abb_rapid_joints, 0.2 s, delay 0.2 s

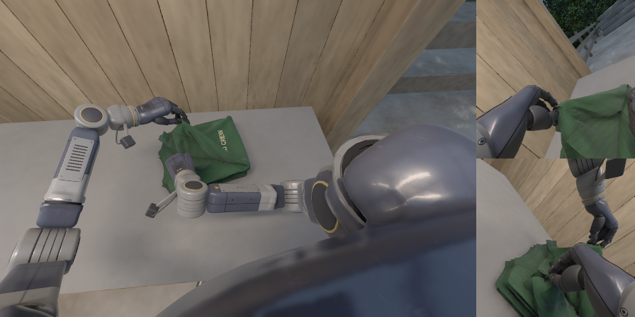R joints 23 22 -86 108 -30 -83 57, 443 6 136, 35 -7 -93, 93 10 35, 0, tips 15 42 124, 22 53 127, 2 48 126, -12 47 122, -28 49 109. L joints 18 54 -52 65 96 -61 -60, 570 -58 230, 9 -49 -87, -15 85 -50, 0, tips 16 -56 120, 20 -67 126, 5 -39 120, -13 -51 121, -27 -53 109. Torso joints 641. Base. Head -28 58. Camera 95 -32 687, 46 -25 -85, -47 -88 0
T_ROB_R: MoveAbsJ [22.8,21.6,-85.6,107.6,-30.3,-83.3,56.8], vmax, fine, tool0;
T_ROB_R: g_MoveTo 0.0;
T_ROB_R: Set_thumb [15.0,42.5,124.0];
T_ROB_R: Set_index [22.1,53.1,126.5];
T_ROB_R: Set_middle [2.5,47.9,126.1];
T_ROB_R: Set_ring [-12.4,46.8,122.0];
T_ROB_R: Set_little [-27.8,48.8,109.1];
T_ROB_L: MoveAbsJ [17.8,54.4,-52.3,65.3,95.7,-60.7,-60.3], vmax, fine, tool0;
T_ROB_L: g_MoveTo 0.0;
T_ROB_L: Set_thumb [16.0,-55.6,119.9];
T_ROB_L: Set_index [20.3,-66.6,125.6];
T_ROB_L: Set_middle [4.9,-38.7,119.9];
T_ROB_L: Set_ring [-12.8,-51.3,121.1];
T_ROB_L: Set_little [-27.2,-52.7,108.7];
Set_torso [641.0];
Set_base [0.0,0.0,0.0];
Set_head [-28.0,58.1];

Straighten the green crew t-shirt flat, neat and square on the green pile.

T_ROB_R: MoveAbsJ [27.4,19.7,-90.0,109.3,-33.3,-81.6,56.7], vmax, fine, tool0;
T_ROB_R: Set_thumb [20.0,78.3,103.5];
T_ROB_R: Set_index [18.7,28.5,115.0];
T_ROB_R: Set_middle [5.7,36.0,119.7];
T_ROB_R: Set_ring [-12.4,47.6,122.0];
T_ROB_R: Set_little [-27.7,48.8,109.1];
T_ROB_L: MoveAbsJ [17.7,54.4,-52.2,65.2,95.7,-60.7,-60.4], vmax, fine, tool0;
T_ROB_L: Set_thumb [19.7,-78.5,105.1];
T_ROB_L: Set_index [20.2,-45.8,117.7];
T_ROB_L: Set_middle [5.5,-38.0,119.0];
T_ROB_L: Set_ring [-12.8,-51.9,121.1];
T_ROB_L: Set_little [-27.1,-52.6,108.8];
Set_base [0.0,0.1,0.0];
Set_head [-27.9,58.1];
